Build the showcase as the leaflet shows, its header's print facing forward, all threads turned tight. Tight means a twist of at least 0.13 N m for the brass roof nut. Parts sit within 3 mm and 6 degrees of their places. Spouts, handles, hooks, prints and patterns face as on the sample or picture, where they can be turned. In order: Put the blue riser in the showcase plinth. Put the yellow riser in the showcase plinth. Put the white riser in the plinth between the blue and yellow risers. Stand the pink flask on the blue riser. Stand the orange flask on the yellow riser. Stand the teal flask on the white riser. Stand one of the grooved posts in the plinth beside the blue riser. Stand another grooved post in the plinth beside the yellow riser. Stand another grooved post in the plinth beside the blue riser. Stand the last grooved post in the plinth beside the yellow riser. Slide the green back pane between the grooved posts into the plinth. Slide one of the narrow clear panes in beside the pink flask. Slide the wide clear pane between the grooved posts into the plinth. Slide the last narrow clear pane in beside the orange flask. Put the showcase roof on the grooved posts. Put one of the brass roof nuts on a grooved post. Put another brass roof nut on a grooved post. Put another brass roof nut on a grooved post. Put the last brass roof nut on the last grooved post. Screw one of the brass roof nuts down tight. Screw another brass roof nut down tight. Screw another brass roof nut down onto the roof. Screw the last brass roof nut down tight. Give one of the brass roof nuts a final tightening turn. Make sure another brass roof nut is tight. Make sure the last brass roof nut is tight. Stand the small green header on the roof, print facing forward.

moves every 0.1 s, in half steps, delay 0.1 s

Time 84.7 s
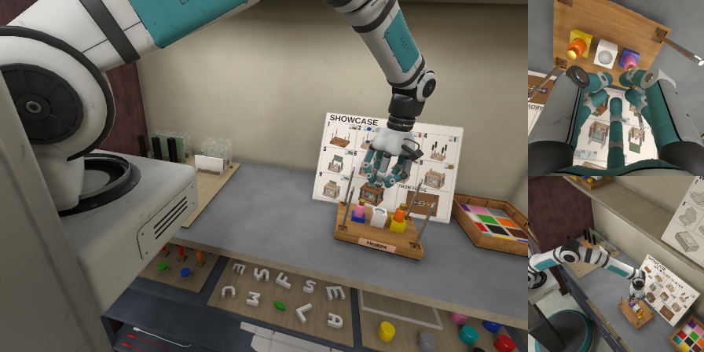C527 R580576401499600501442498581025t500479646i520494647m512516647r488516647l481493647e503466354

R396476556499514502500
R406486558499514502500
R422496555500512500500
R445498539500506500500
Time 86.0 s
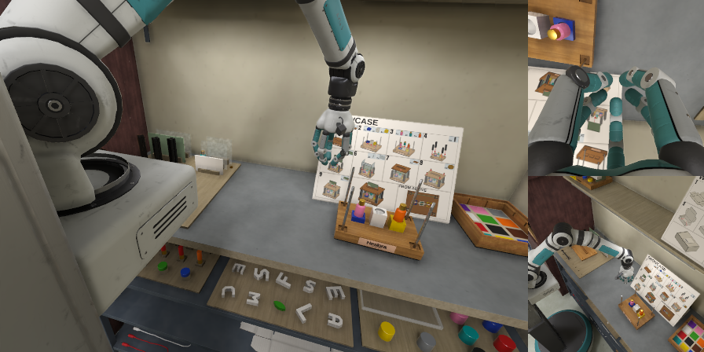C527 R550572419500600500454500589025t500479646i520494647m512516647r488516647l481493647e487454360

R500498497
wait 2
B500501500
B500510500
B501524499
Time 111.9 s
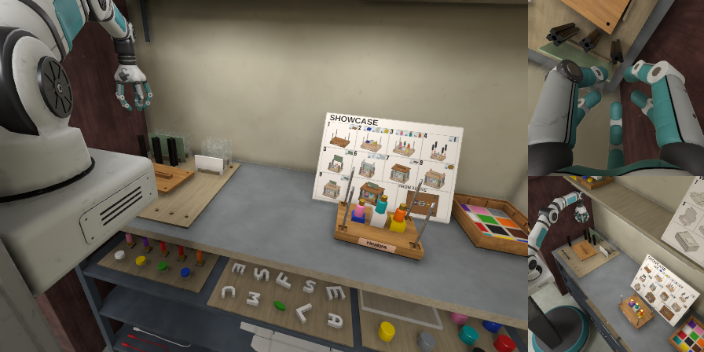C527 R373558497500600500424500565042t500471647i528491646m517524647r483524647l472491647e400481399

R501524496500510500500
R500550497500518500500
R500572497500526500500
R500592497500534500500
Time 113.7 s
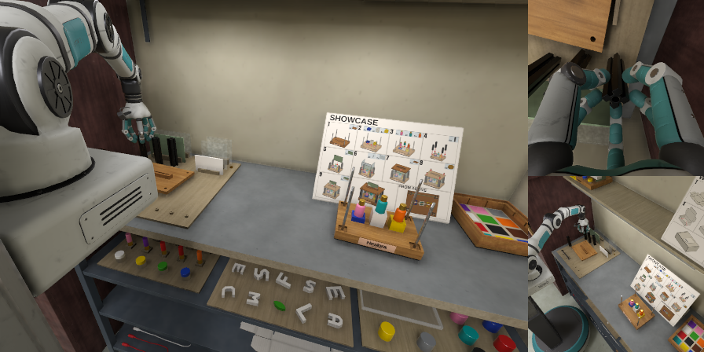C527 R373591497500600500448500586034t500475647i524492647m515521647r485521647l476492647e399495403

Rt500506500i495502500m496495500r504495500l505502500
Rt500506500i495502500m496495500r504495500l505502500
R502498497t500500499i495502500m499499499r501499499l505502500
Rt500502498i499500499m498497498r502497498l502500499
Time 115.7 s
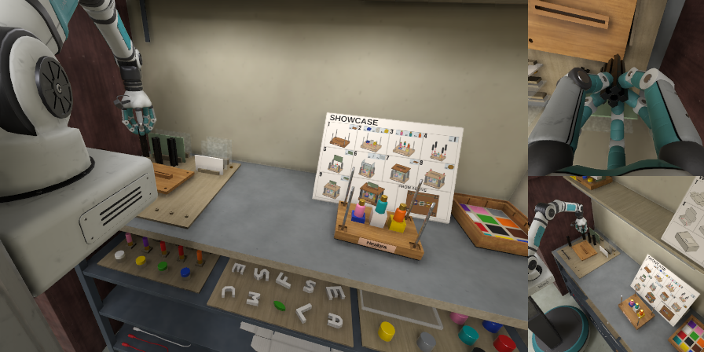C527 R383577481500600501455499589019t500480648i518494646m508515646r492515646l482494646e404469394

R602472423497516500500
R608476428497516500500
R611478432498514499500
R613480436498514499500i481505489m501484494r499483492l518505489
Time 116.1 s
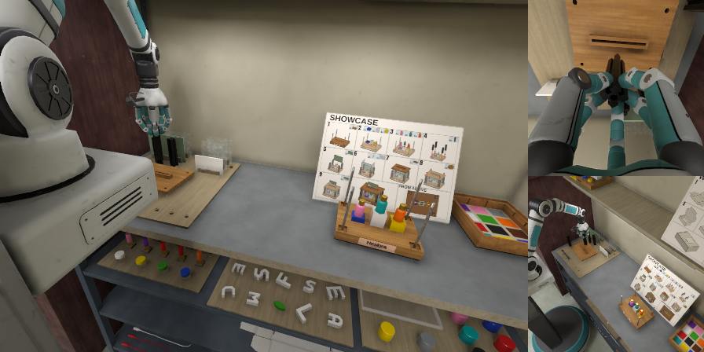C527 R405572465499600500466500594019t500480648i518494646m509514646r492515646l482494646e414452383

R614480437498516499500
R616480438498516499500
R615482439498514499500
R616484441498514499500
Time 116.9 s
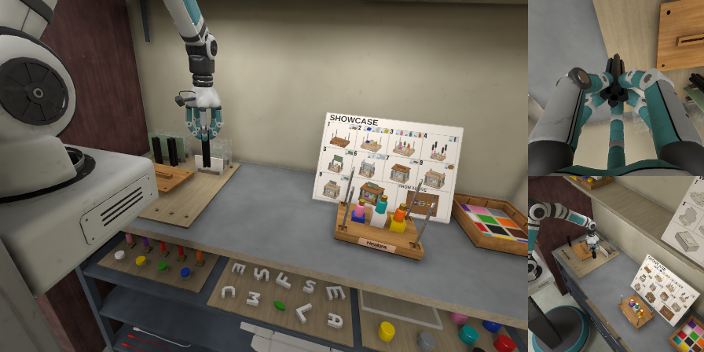C527 R456565440499600499488501599020t500480648i518494646m509514646r491514646l482494646e434439365

R617482443498514499500
R616482441498514499500
R617480443498514499500
R617480443498516499500
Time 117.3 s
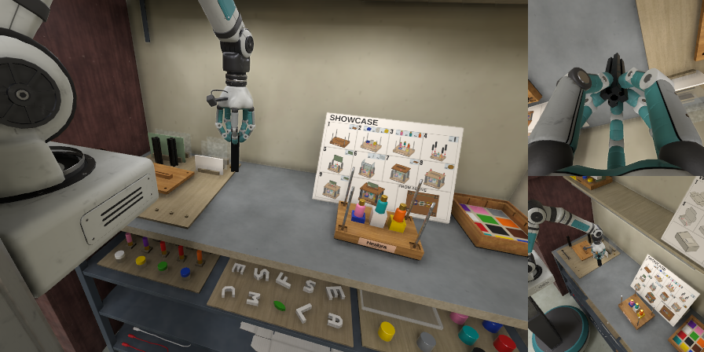C527 R481561428499600498499502600020t500480647i518494646m509515647r491514646l482494646e442437358

R617480443498516499500
R615478442498514499500
R614478444498514499500
R614476444498514499500
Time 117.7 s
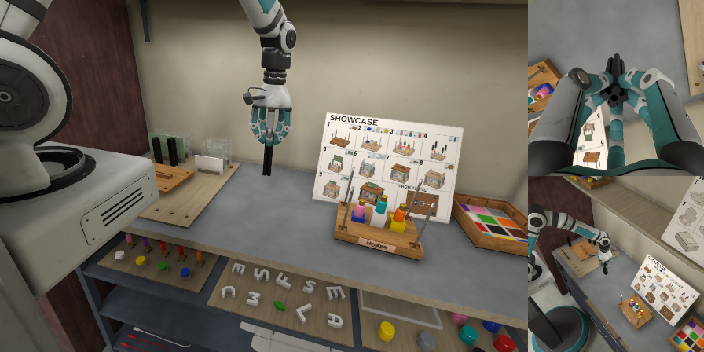C527 R507557416499600497510503599020t500480647i518494646m509515647r491514647l482494646e451438354

R614474444500514497500
R612472443500516497500
R612470443498516499500
R612468443498514499500i480504488m500485493r500484493l519503489
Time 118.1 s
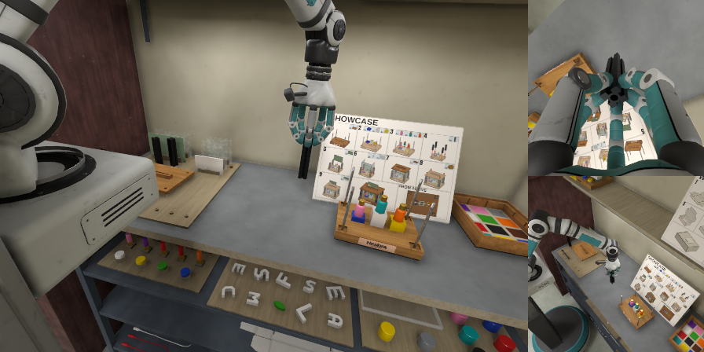C527 R532552404499600497521503598020t500480647i518494646m510515647r490514647l482494646e460440351

R608470445498514499500
R601474449498514499500
R582482458500510497500
R551496473500506497500
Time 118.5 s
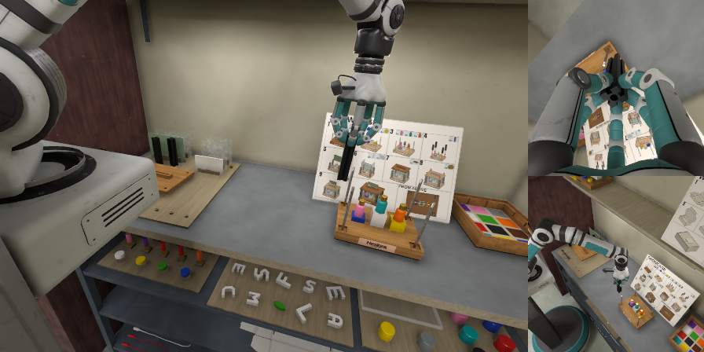C527 R555546393498600496531504595020t500480648i517494646m510515647r490514647l482494646e472447348

R523504485498504499500
hold
R498500499
R497498500501500498500
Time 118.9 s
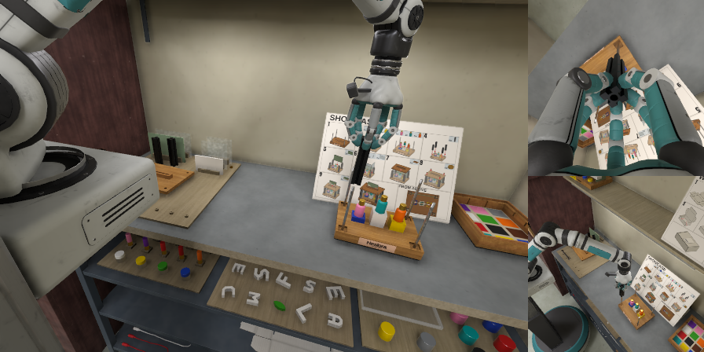C527 R561547390498600496533505594020t500480648i517494646m510515647r490514647l482494646e476450348

hold
R497496498
hold
Ri480503488m500486494r501485493
R494498498
R493498500
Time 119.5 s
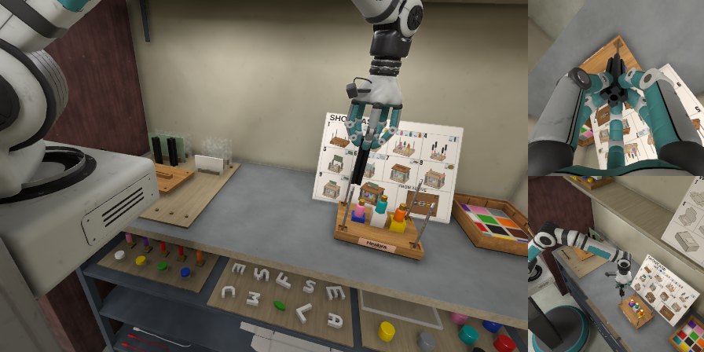C527 R561547390499600496533504594020t500480648i517494646m510515647r490514647l482494646e476450348

R493496500
hold
hold
R498504499t500519489i480502489r500485494l519502489
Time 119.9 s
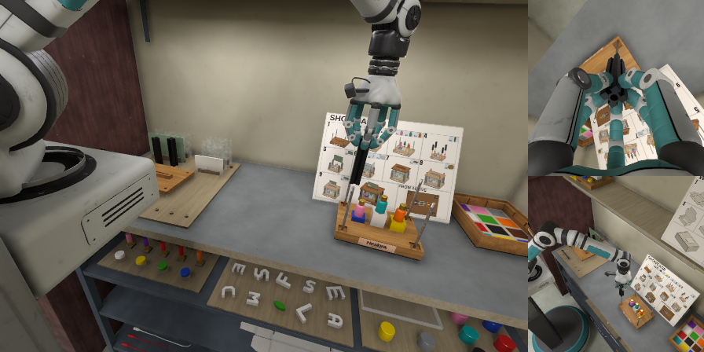C527 R560547391499600496534504594020t500480648i517494646m510515647r490514647l482494646e476449348

R498510499502498501500
R498510499
R498508499
R498508499501500498500
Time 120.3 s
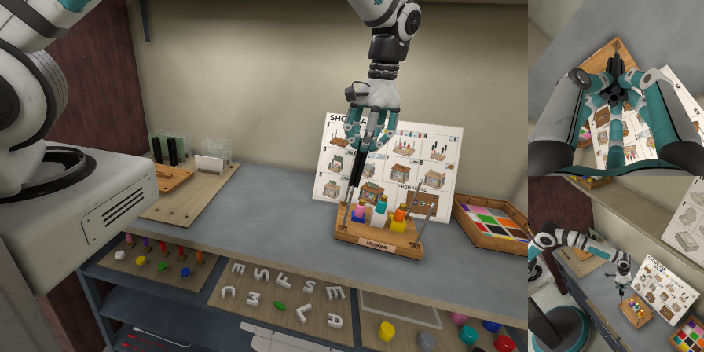C527 R560549391498600497533504594021t500480647i517494646m510515647r490514647l482494646e477450348

R498508499
R497510498
R497514498
R497516498
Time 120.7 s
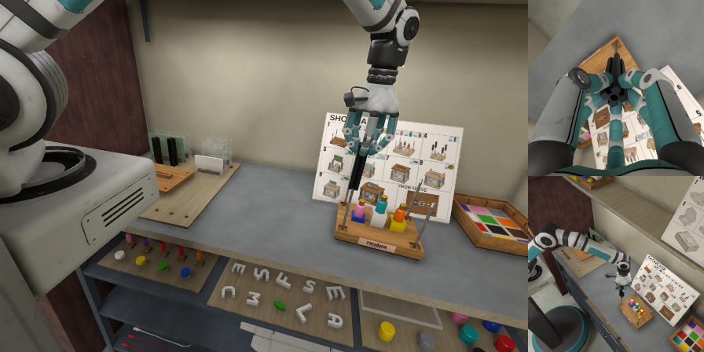C527 R560552391499600497533503594021t500480647i517494646m510515647r490514647l482494646e477451348

R498514499
hold
R497500498
Ri480501489m500487495r502486494l519502490
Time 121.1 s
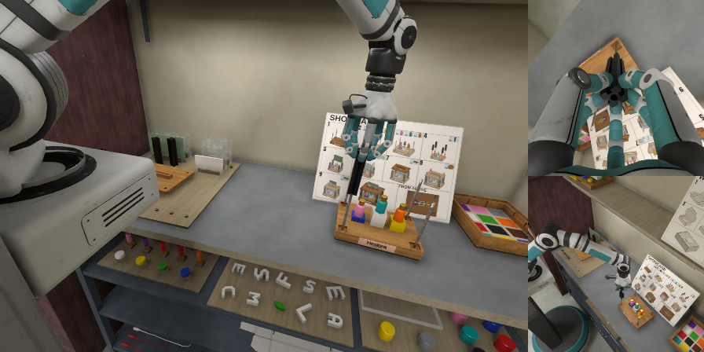C527 R560555391499600497533503594021t500480647i517494646m510515647r489514647l482494646e478452349

hold
R498498499
R498512499r502486493l520502489
R497528498
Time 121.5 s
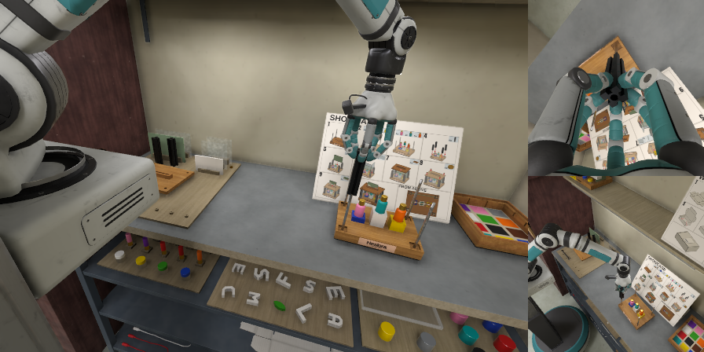C527 R560555391499600497533503594021t500480647i517494646m511515647r489515647l482494646e478452349

R497552498
R498572499
R498584499501498498500
R496582499
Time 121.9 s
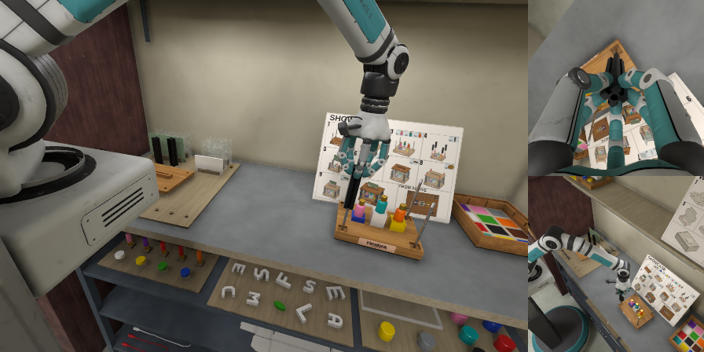C527 R560569391499600497533503594021t500480647i517494646m511515647r489515647l482494646e481456351

R495570497i481501489m499487494l519501489
R497556498
R497536498
R498518499
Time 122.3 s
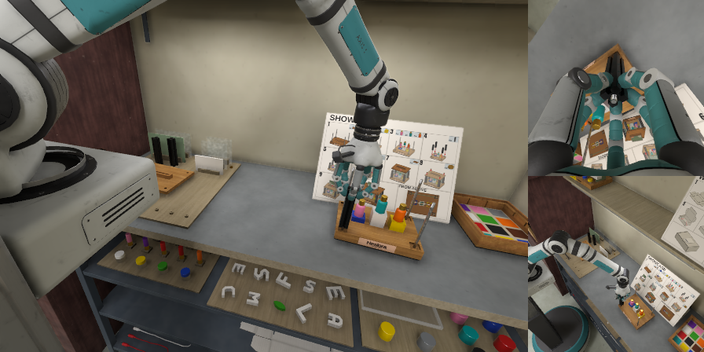C527 R560584391499600498532503595021t500480647i517494646m511515647r489514647l482494646e486462353

R498508499
R497506498
hold
hold
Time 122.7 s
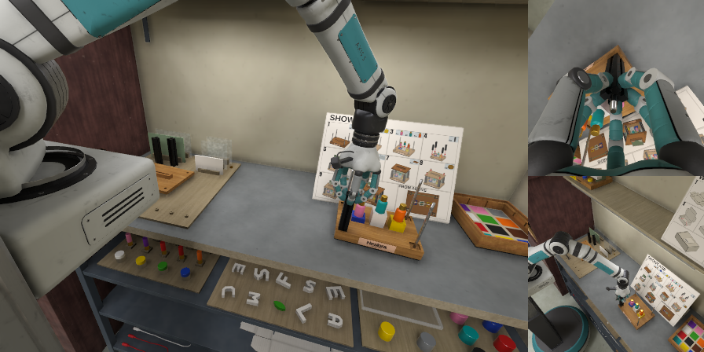C527 R560586391500600498532502595021t500480647i517494646m511515647r489514647l482494646e487464353

hold
R497498500t500510495i490501495m499494497r501493497l510500495
Rt500499500i499500500m500499500r500499500l501500500
Ri501500500m501500500r500501500l499500500
Rm501501500r499501500
R497498498t500500499i500500499l500500499
Ri501499500m501501500r499501500l499500500
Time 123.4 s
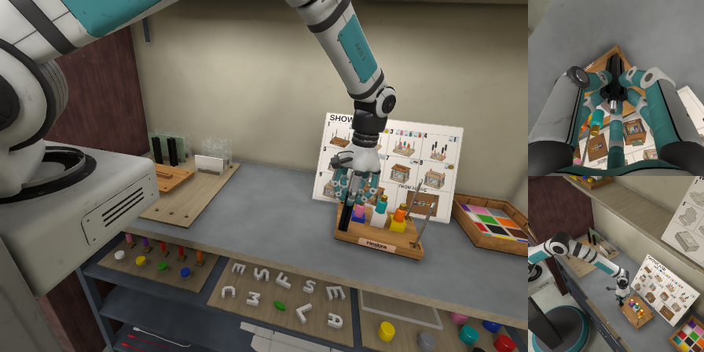C527 R560586391500600498532502595024t500478648i519494646m511516647r489516647l480493647e487464354

Rt500496500i505498500m504504500r496504500l496498500
Rt500494499i507497500m505506499r495506499l493498500
Rt500496499i505499500m504504499r496504499l495498499
Rt500499499i502500500m502502500r498502500l498500500
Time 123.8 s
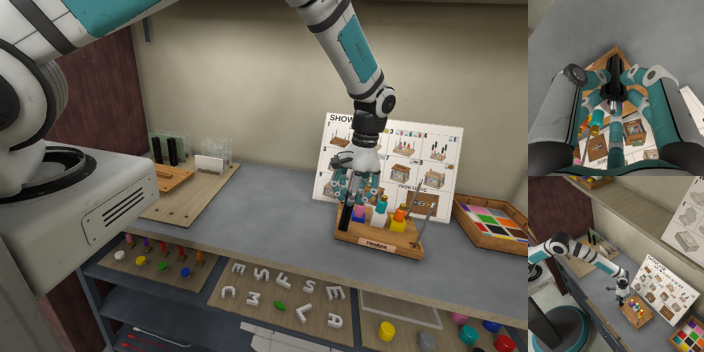C527 R560586391499600498532502595030t500476648i522493646m513518647r487518647l478493647e487464354

Rt500501500
hold
Rm499500500
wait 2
R498482499
R496464499
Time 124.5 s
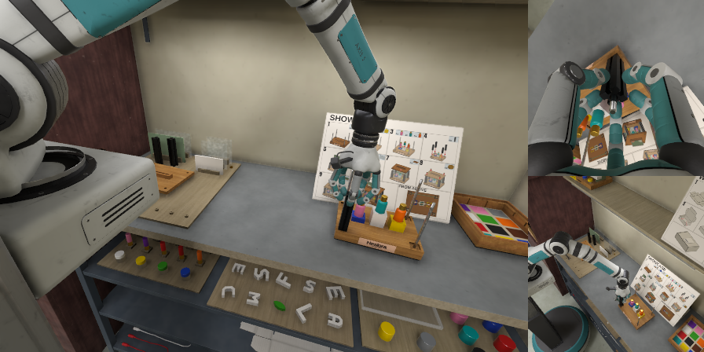C527 R560586391500600498532502595036t500474647i525492646m515521647r484521647l475492647e487464354

R483438507500498500500
R465422522502494501500
R434436541502488501500
R406462558500482500500
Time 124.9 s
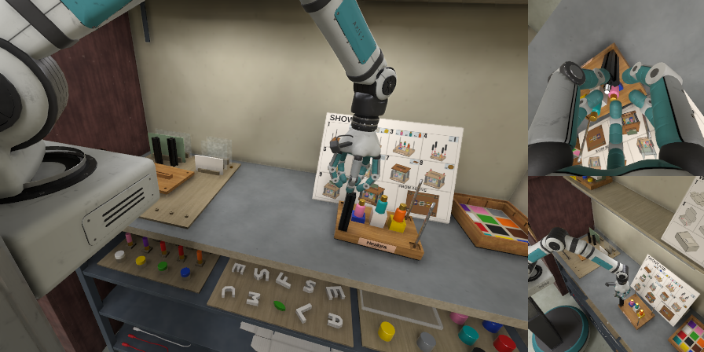C527 R557575393499600498530502595036t500474647i525492646m515521647r484521647l475492647e482457352

R391480567500480500500
R388486567500480500500
R389488563502480501500
R389488563502480501500
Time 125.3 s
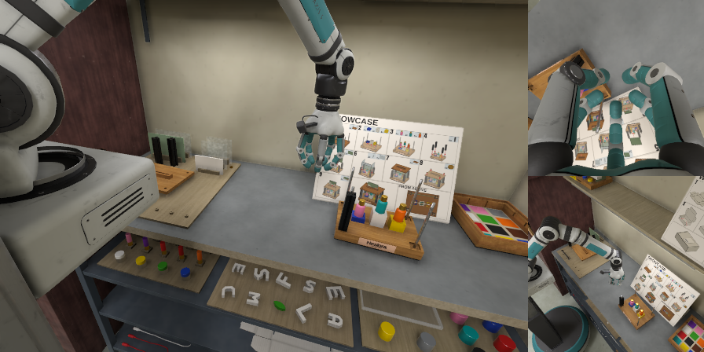C527 R535569407500600498516502599036t500474647i525492646m515521647r484521647l475492647e469448356

R389490563502482501500
R389490563500480503500
R389490563500480503500
R389492563502480501500
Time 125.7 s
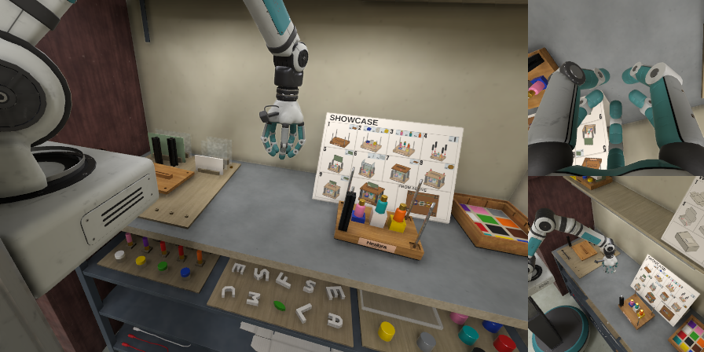C527 R510567421500600499501501600036t500474647i525492646m515521647r484521647l475492647e457443360

R390492561502480501500
R390490561500482500500
R389490563502480501500
R389492563502480501500
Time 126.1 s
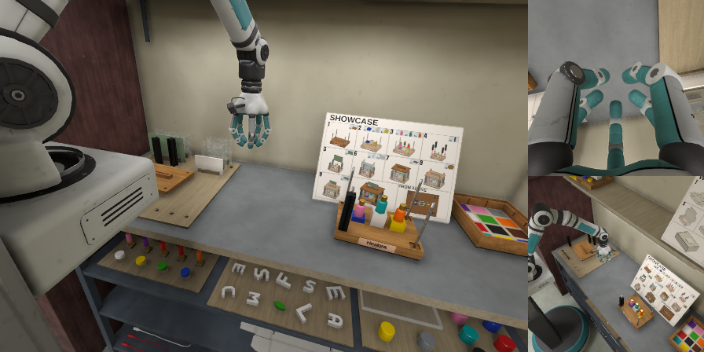C527 R486566435500600498487502599036t500474647i525492646m515521647r484521647l475492647e447441364

R391492562502480501500
R391492562502480501500
R391492562500480503500
R391492562500482503500
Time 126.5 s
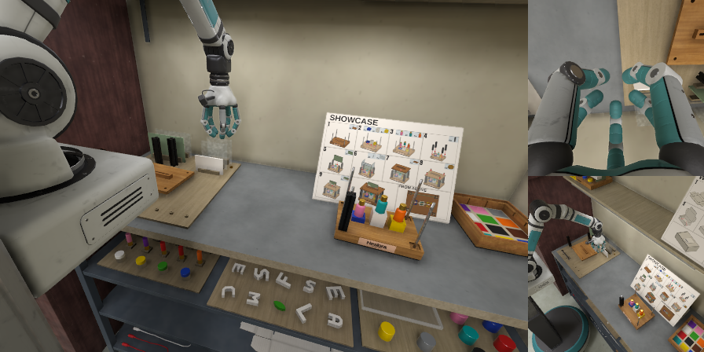C527 R461564449501600499472501596036t500474647i525492646m515521647r484521647l475492647e437442369

R392492565502482501500
R392492565502480501500
R392492565502480501500
R395494565502480501500
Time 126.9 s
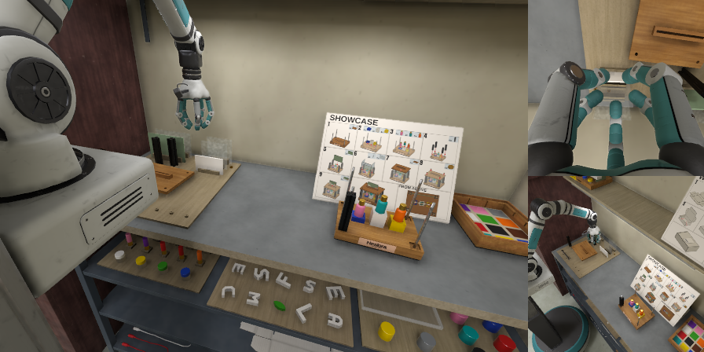C527 R437563463500600499458501591036t500474647i525492646m515521647r484521647l475492647e428447377

R395494565502480501500
R393494566502480501500
R393496566502480501500
R396498566502480501500
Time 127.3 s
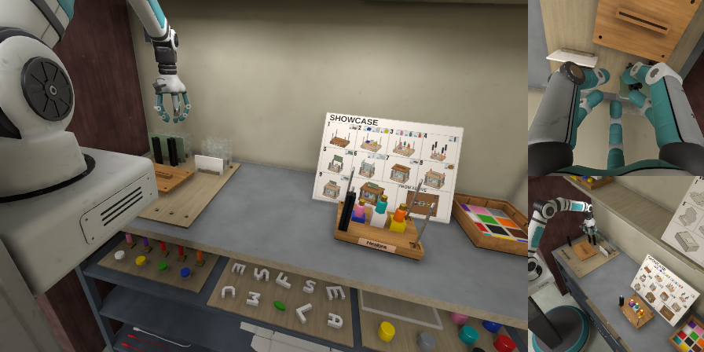C527 R413562478501600499445501583036t500474647i525492646m515521647r484521647l475492647e418456386

R402502561502482501500
R417508551502484501500
R449518530
R482524512502496501500
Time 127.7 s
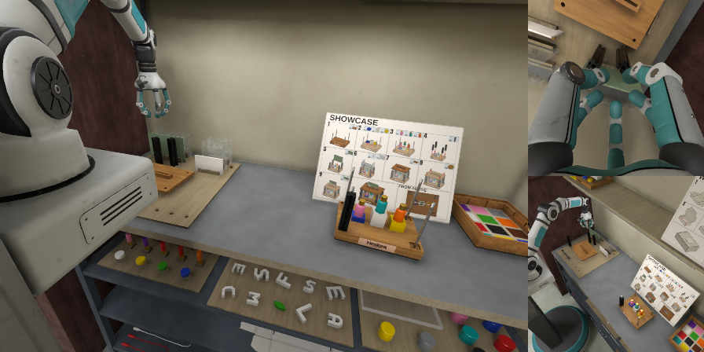C527 R391563492501600499434501575036t500474647i525492646m515521647r484521647l475492647e409470395

R500514500
R502502497
hold
hold
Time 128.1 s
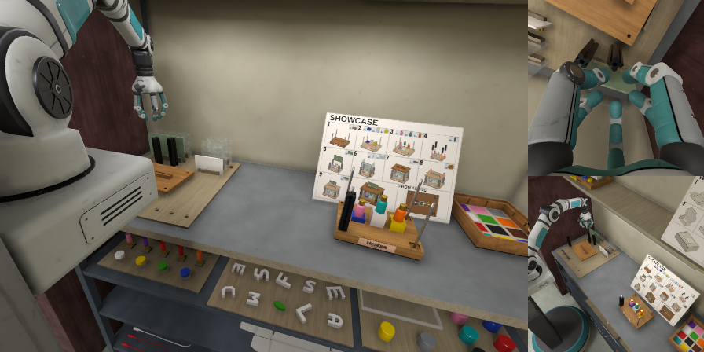C527 R389566494500600500432500574036t500474647i525492646m515521647r484521647l475492647e407474397

hold
hold
R505498496
R508498496
R505498496
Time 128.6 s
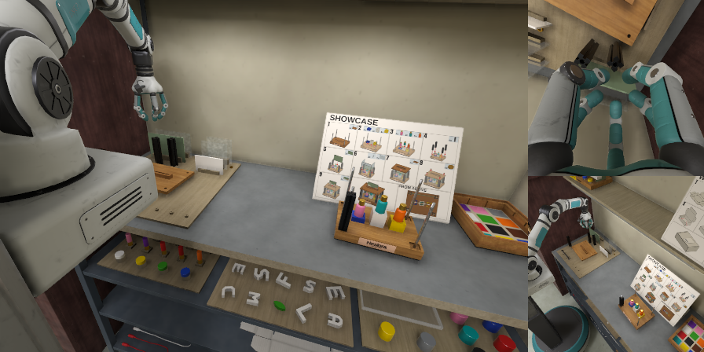C527 R389567493500600500432500574036t500474647i525492646m515521647r484521647l475492647e407474397

hold
hold
R502512497i501500501m501500500r500501500l499500500
R502530497t500497500i503499501m502502500r499503500l497499500
R501558496i503499500
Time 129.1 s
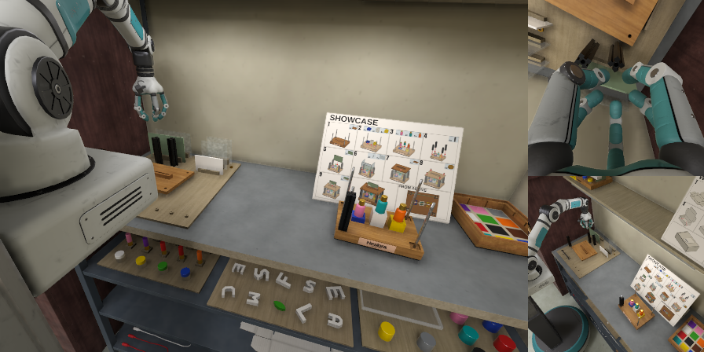C527 R389568493500600500432500574036t500474647i525492646m515521647r484521647l475492647e408474397

R500578497
R500582497
R501570498
R502550497
